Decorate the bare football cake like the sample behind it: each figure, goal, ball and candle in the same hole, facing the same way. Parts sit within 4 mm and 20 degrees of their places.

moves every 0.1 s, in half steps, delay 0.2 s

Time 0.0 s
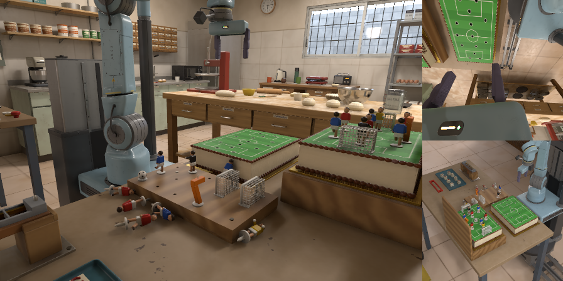C516 R507497459500600496409502542072e427455481

hold
R499502491498498499500
R500504478494494498500
R498508454490488498500
R495512429484484498500
R496516406477478498500
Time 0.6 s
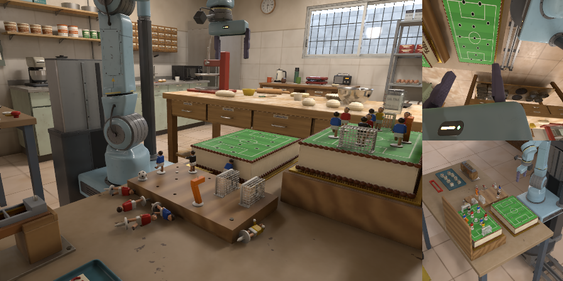C516 R507498454502600492407505537072e427455481

R496518389471472497500
R496520378468470499500
R494520378468470500500
R493520375468472500500
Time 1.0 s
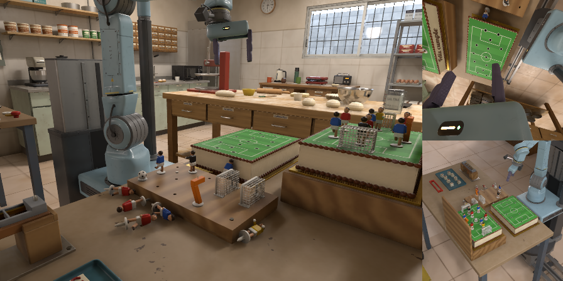C516 R505502431506596473402511517072e428455480

R494520376467472502500
R495520376466472504500
R494520376466472506500
R493518384466474506500
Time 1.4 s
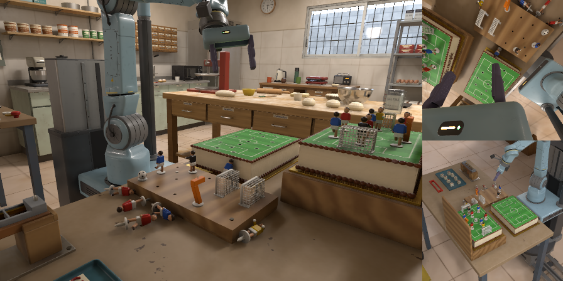C516 R504507404512588453401510494072e432455477

R495514402470480506500
R497510426478486507500
R499508448485490505500
R500504472490494503500
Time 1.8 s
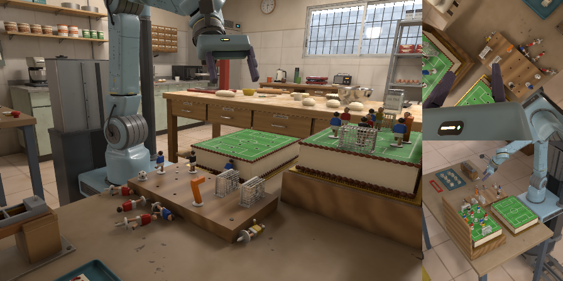C516 R502510383516577438403502477072e438455472

hold
hold
hold
R500500500
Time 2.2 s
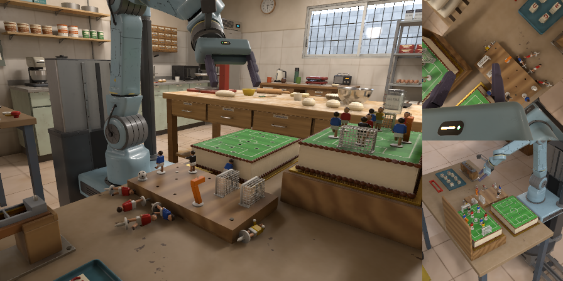C516 R502510379517574435403500474072e439455471

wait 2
R503500493496500499500
R508504484492498499500
R519514467485494501500
R530524450478490500500
R540540440475482499500
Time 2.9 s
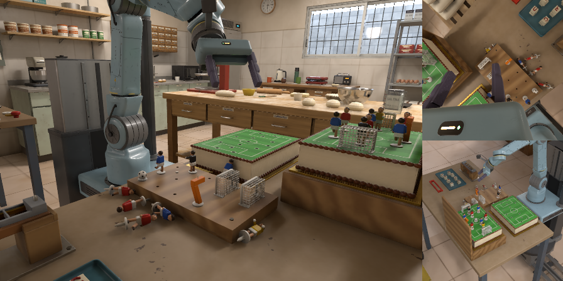C516 R504511377518571432404499473072e442456469

R544556442475472499500
R538576463485462501500
R526582489497456501497
R510562502504466501500
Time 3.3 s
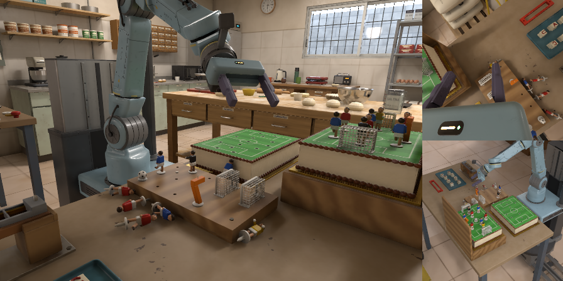C516 R512521364529559425409493459072e453459462

R500536506506482502500
R496524511507488503500
R496520511507490503500
R494522510507490503500
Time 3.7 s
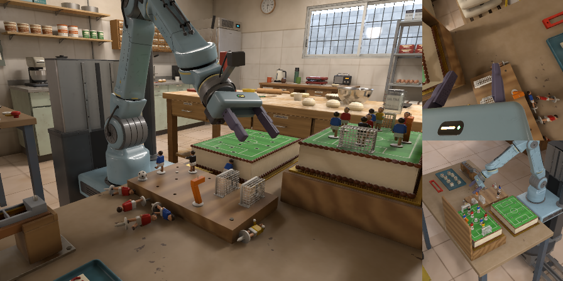C516 R514533365543561434420493441069e451460456

R498522512506490502500
R498522512506490502500
R498522512507490503500
R495522509508490501500
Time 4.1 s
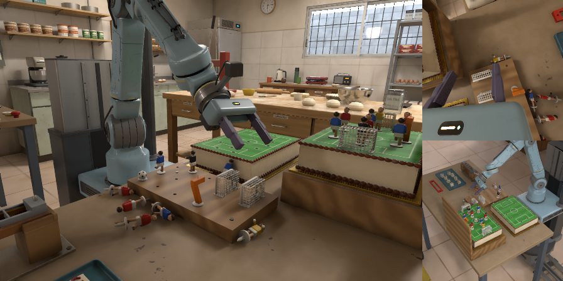C516 R513537367547565440424494435069e444460450

R495528513510488502500
R493534519511488504500
R491534518513488505500
R497528514511490504500
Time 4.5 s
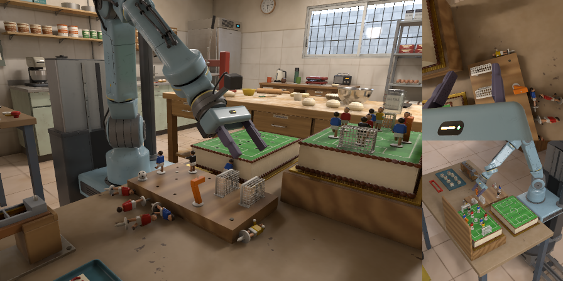C516 R512543370550570448430497429069e436462442

R498520506
R503512503502498501500
hold
R500500500
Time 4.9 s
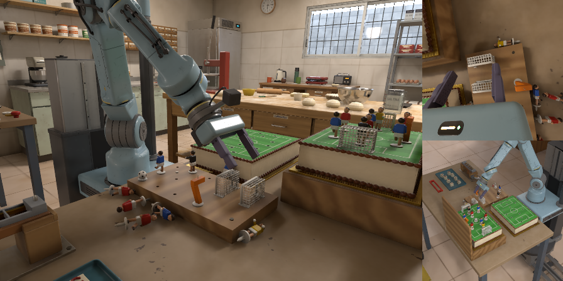C516 R511548372551574456434500425069e432464436

hold
hold
hold
R504508495
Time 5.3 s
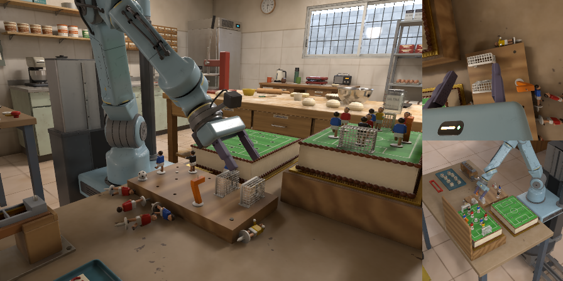C516 R511549372551574456434500425069e432464436

R508518490
R515530484
R517536483
R519536484
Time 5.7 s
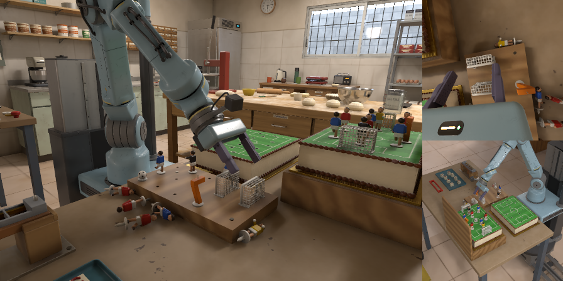C516 R512551371551574456434500425069e436466434

R515528489
R509518493
R504510495499500502495
R503504499
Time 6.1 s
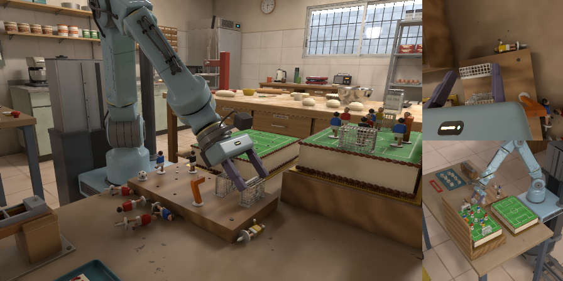C516 R516558368551574456434500425069e445468432

R505502504500500500487
hold
hold
hold
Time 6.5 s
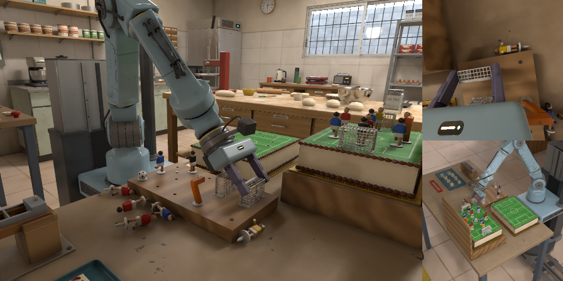C516 R517559368550574456434500425058e446468433

R500498500500500500495
R500496500
R500490500
R500484500
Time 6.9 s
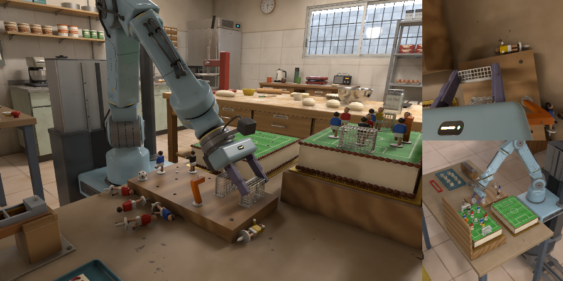C516 R517559368550574456434500425058e446468433

R500476500
R500468500502502501500
R499460504502504501500
R496454516506510502500
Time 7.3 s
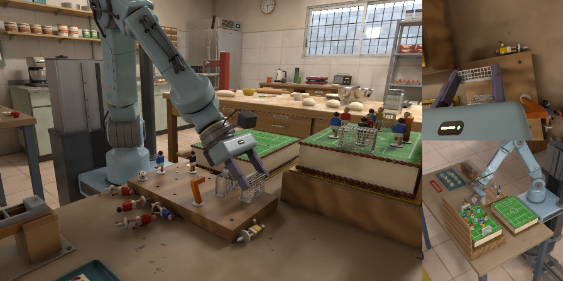C516 R517555368550574456434500425058e440467432

R492452531509520504500
R488452549515534506500
R486454565518546509500
R481466576517554511500
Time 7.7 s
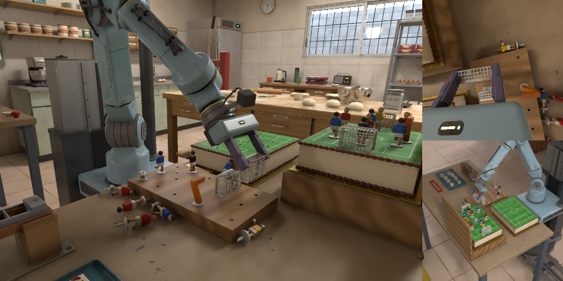C516 R516545372543578455426503433058e437463440

R479476582515560510500
R479486582510564508500
R479492582505564508500
R478498584501564509500
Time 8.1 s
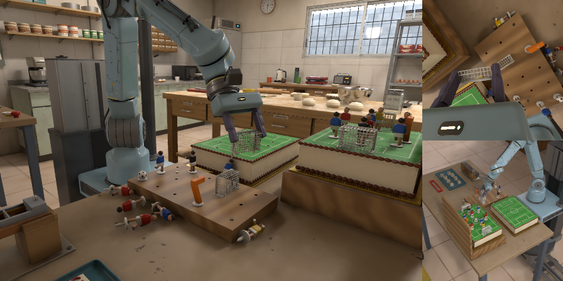C516 R512538389519586452405503469058e442458456

R476500583496564509500
R479504582492564510500
R479506582488562508500
R482508581482560508500
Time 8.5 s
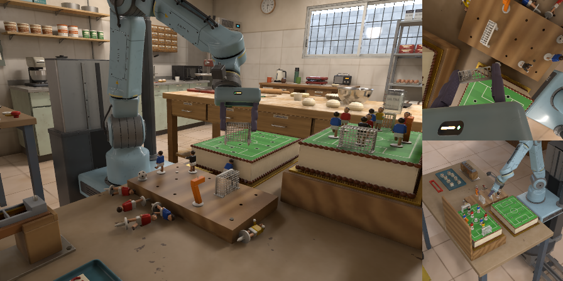C516 R507537408489586450401497517058e446458462

R482512574480554507500
R486518559483544506500
R490520543485530505500
R494518526490518503500
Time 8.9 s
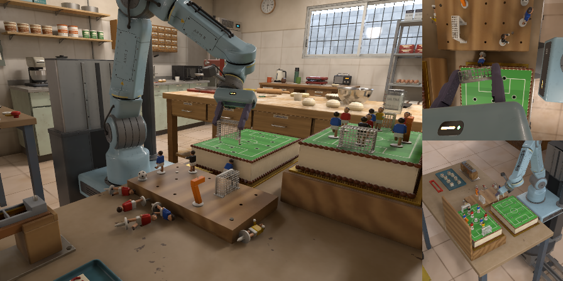C516 R503539423466579449415497553058e451459462

R498514510
R499508502500502500500
hold
hold
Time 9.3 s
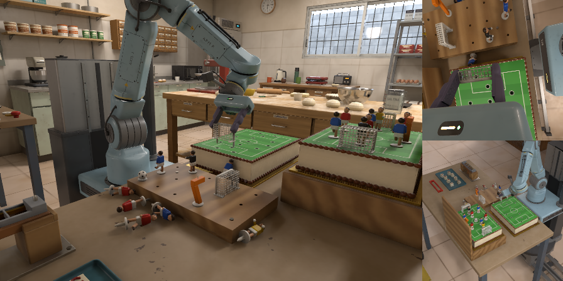C516 R502543429456574450425500566058e456460460

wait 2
R500502500
R500506500
R500508500
R503508499
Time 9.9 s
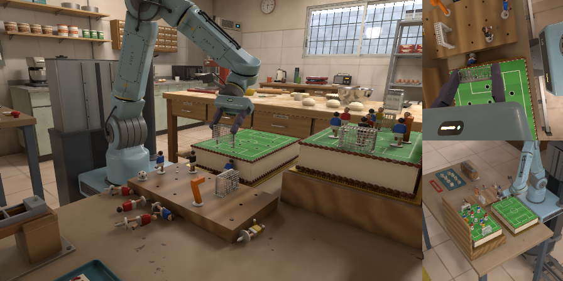C516 R502543430456574450425500566058e456460460

R503510499501500498500
R500512500
R499510502
R500510500
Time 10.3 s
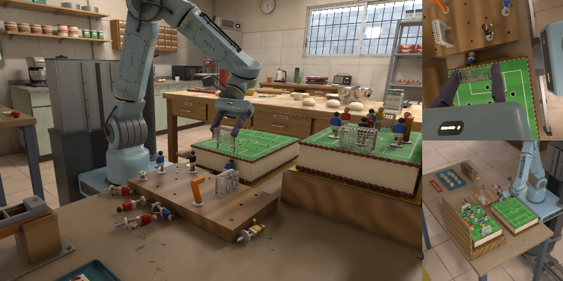C516 R502545429456575450425500566058e457461459

R500512500
R500512500
R500510500
R500510500
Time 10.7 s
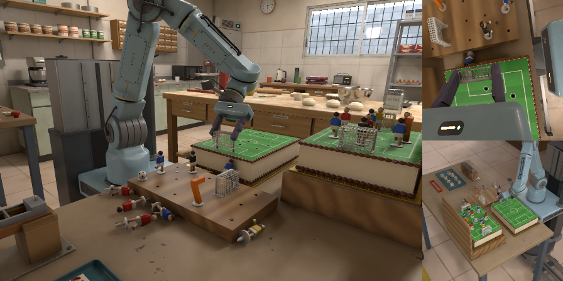C516 R502548430457575450425500566058e459461458

R500510500
R500510500
R500508500
hold
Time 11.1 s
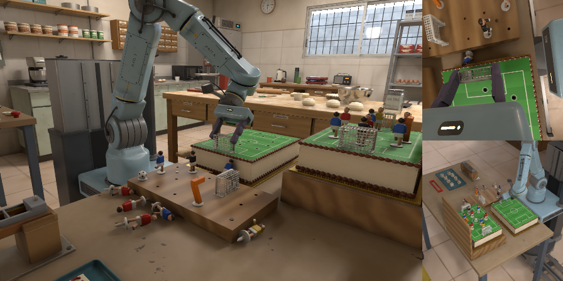C516 R502550430456575450425500566058e460462457

hold
hold
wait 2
R498502499500500500510
R498502499500500500513
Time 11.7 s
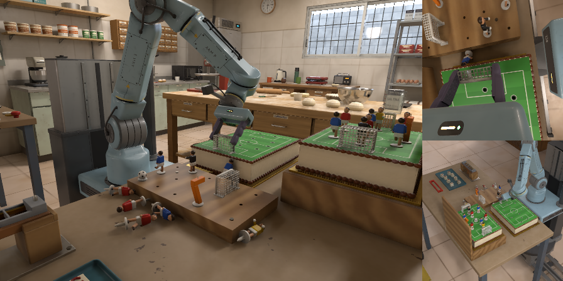C516 R502550430457575450425500566058e460462457

R495500502
R493498506
R498492506
R502486505
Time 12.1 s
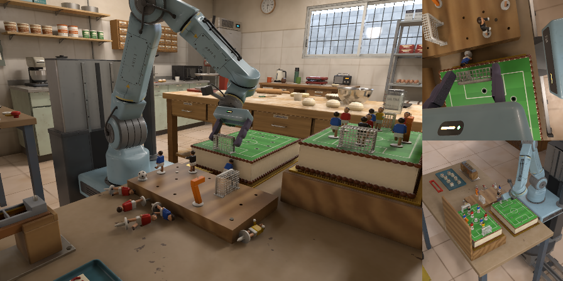C516 R501551430457575450425500566071e459462457

R506476507
R507468509500502500500
R504464506501508496500
R500468500503516493500
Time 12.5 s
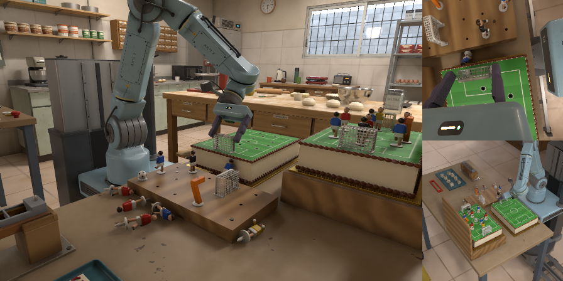C516 R502547431457575450425500566071e457461460

R489480489504528489500
R480492479508540486494
R470504471508550484500e482500480
R466510465508558484485
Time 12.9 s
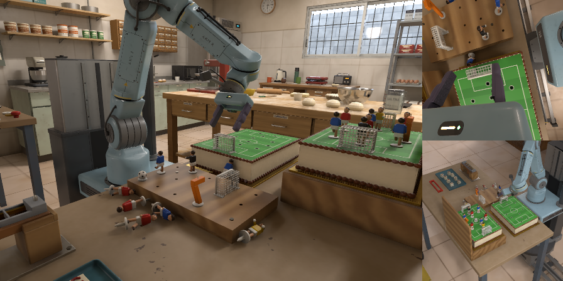C516 R502541431455578457434503575071e455460461

R464512465509560488500
R464512465509562493483
R467512464509562499500
R465510463507564503486
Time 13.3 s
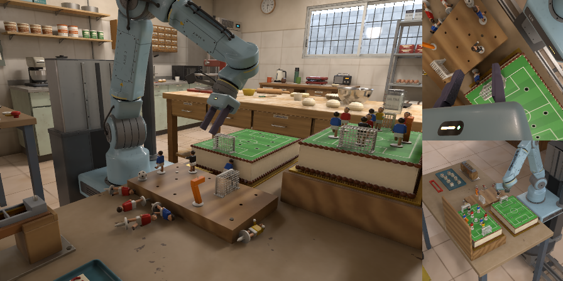C516 R493543423451586485475502597052e451460455

R464510465506562507500
R464508465506560511495
R466510465506560517500
R467512468505554519500
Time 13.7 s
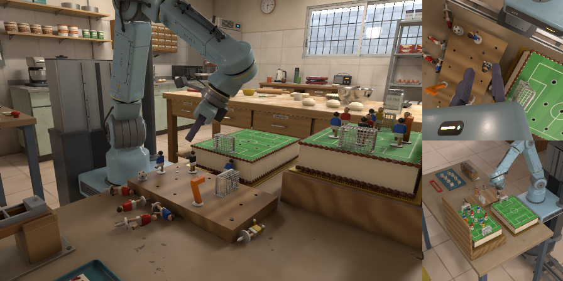C516 R486545416448584515523497597031e452463445

R471514476504544517500
R475516486503532514500
R481514493503518510500
R490512498502508505500
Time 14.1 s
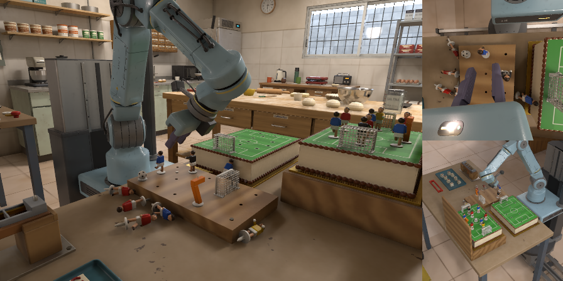C516 R479548410448577538557499582030e453468436

R495506502
hold
R500500500
hold
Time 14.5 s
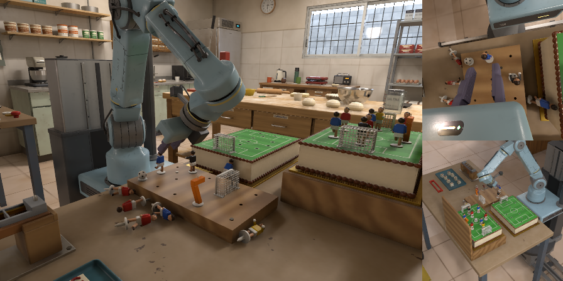C516 R477550409448574542562500578030e453468435

hold
hold
R497508503500502500500
R491518507500504500500
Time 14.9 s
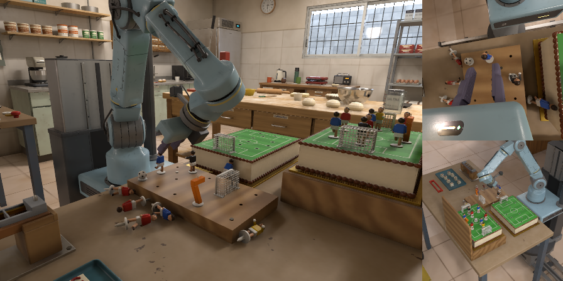C516 R477550409448574542562500578030e453468435

R483530511500506500500
R480538514
R480536514500504500500e493502491
R485528511e493502491
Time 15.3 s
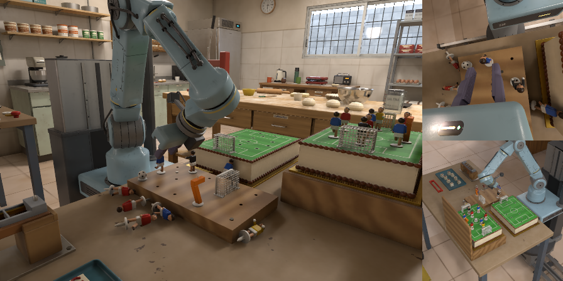C516 R474556411449574543565500576030e452469434

R491518507e496502494
R496510505498500499495
R496504500
R495502496500500500482
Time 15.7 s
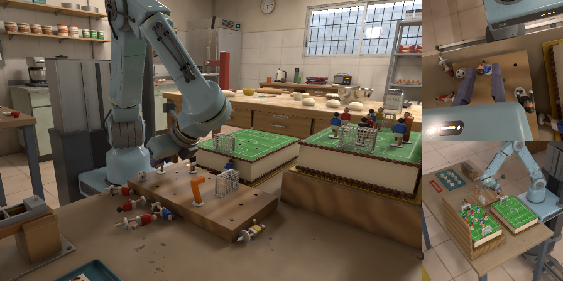C516 R471560413450575544566500575030e451469433

hold
hold
hold
R500500500
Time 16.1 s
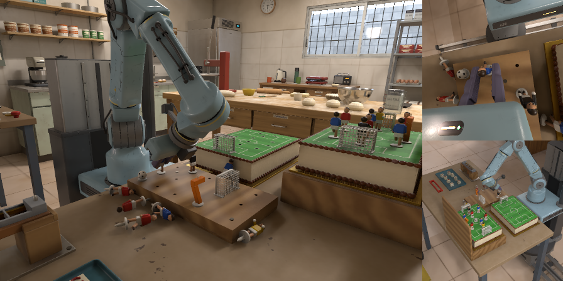C516 R471561413450575544566500575021e451469432

R500496500
R500490500
R500480500
R500472500
R502464501
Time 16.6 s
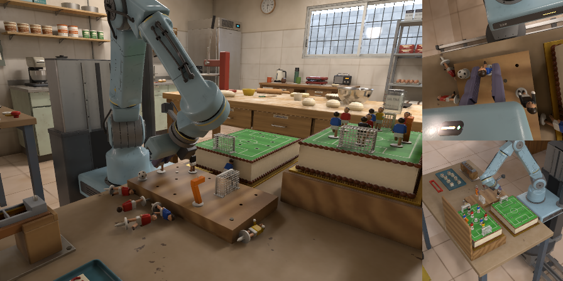C516 R471559413450575544566500575021e451468434

R504458501498502499500
R513446505496508499500
R524432509493516497500
R544426513487530495500
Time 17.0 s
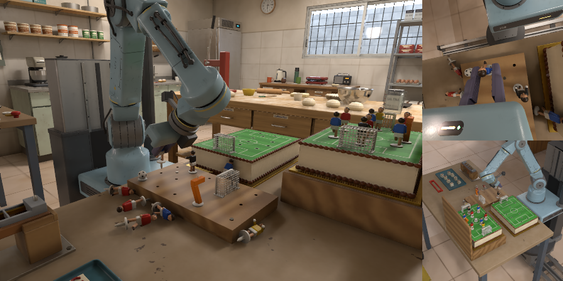C516 R471552413450575543566500575021e449466437

R561424519483542494500
R575436523484552492500
R586450527485560490500
R589468526489562489500
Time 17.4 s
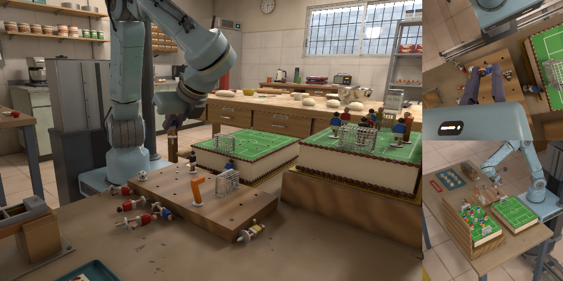C516 R482534416465582546583505555021e447461448

R591482526494566489500
R593494525497568490500
R592504527504566491500
R592514527508568490500
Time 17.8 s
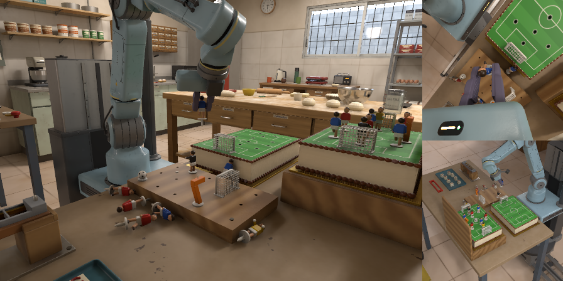C516 R502528422494587549599501510021e449461451

R591524526512566492500
R589536524518564492500
R582546521520556493500
R564554516517546494500
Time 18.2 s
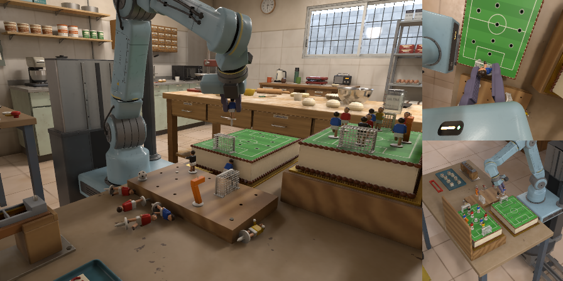C516 R522531428524583551593496462021e452461452

R546552514515534495500
R525542508510520497500
R512528502504508500500
R504514501
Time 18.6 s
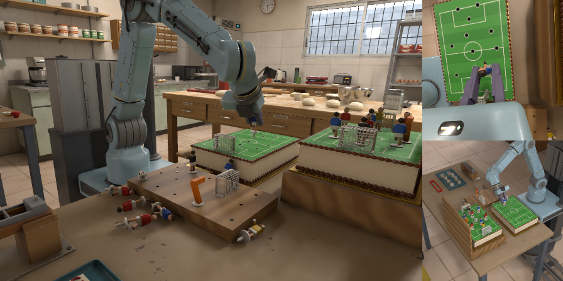C516 R534541431543575550577500436021e457463449

hold
hold
hold
hold
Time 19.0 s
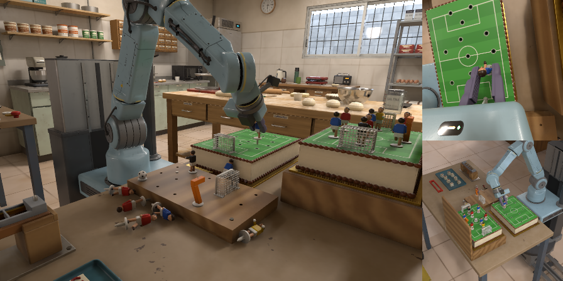C516 R535544431544575550576500435021e458464448

R499502497500502500500
R499506497
R499508497501502498500
R499508497499502497500
R499508497
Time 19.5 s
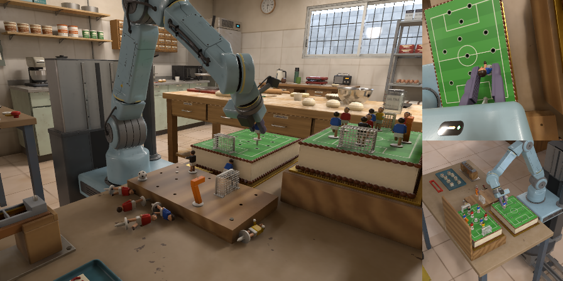C516 R535545431544574550575500434021e458464448

R499510497
R501512498
R500512500
R499512502
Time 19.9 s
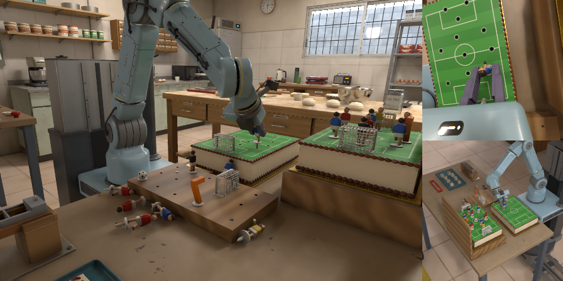C516 R535547430545574549574499433021e458464447

R500512500
R500510500
R500510500
R500510500
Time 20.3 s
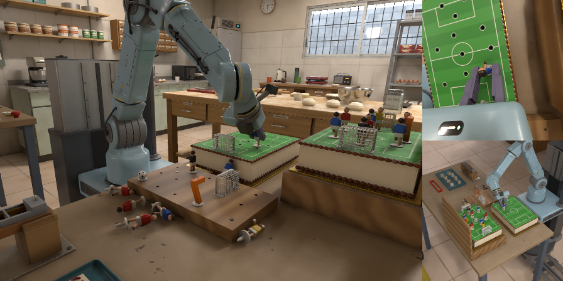C516 R535549430545574549574499433021e459465447

R500510500
R500508500
hold
hold
